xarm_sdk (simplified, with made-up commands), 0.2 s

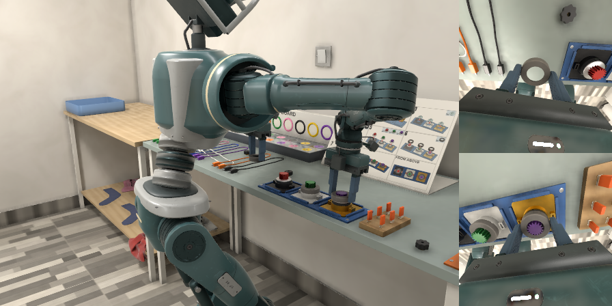R 339 -234 50, -8 3 -100, 19 -98 -5, 55. L 278 132 82, -1 0 -100, 1 -100 0, 55. Base. Camera -372 -1037 456, 41 87 -26, 90 -43 -3
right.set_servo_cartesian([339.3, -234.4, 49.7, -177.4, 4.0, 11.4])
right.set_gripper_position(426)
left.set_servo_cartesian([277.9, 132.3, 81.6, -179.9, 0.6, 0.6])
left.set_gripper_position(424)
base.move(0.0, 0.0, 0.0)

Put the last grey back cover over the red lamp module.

right.set_servo_cartesian([339.3, -234.4, 45.7, -177.4, 3.9, 11.4])
right.set_gripper_position(380)
left.set_gripper_position(378)
base.move(-0.1, 0.1, 0.0)
